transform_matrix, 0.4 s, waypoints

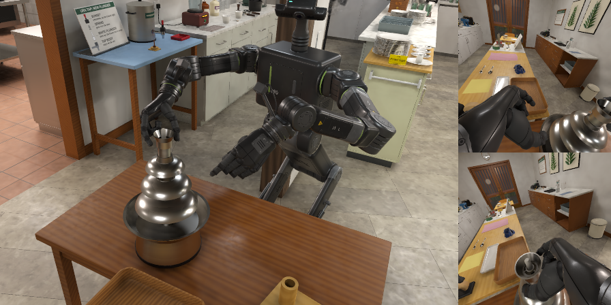R 715 54 378, 25 70 -67, 94 -34 0, 38, tips 14 10 124, 15 83 126, 6 44 72, -10 40 63, -21 40 56. L 687 242 370, 24 -66 -71, -94 -34 0, 38, tips 15 -10 124, 15 -83 125, 7 -44 74, -10 -40 66, -22 -39 59. Base. Camera 1257 768 856, -65 -57 -50, -68 73 5
right matrix: 0.228 0.940 0.253 0.715 0.633 -0.340 0.696 0.054 0.740 0.001 -0.673 0.378; gripper: 0.038; thumb: 0.014 0.010 0.124; index: 0.015 0.083 0.126; middle: 0.006 0.044 0.072; ring: -0.010 0.040 0.063; little: -0.021 0.040 0.056
left matrix: 0.246 -0.939 0.241 0.687 -0.665 -0.345 -0.663 0.242 0.705 0.003 -0.709 0.370; gripper: 0.038; thumb: 0.015 -0.010 0.124; index: 0.015 -0.083 0.125; middle: 0.007 -0.044 0.074; ring: -0.010 -0.040 0.066; little: -0.022 -0.039 0.059
base: 0.000 0.000 0.000

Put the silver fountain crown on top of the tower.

right matrix: 0.228 0.940 0.253 0.709 0.633 -0.341 0.696 0.036 0.740 0.001 -0.673 0.388; gripper: 0.039; middle: 0.006 0.043 0.074; ring: -0.010 0.041 0.066; little: -0.021 0.039 0.058
left matrix: 0.246 -0.939 0.241 0.687 -0.666 -0.345 -0.661 0.242 0.704 0.002 -0.710 0.370; thumb: 0.015 -0.011 0.124; little: -0.021 -0.039 0.059
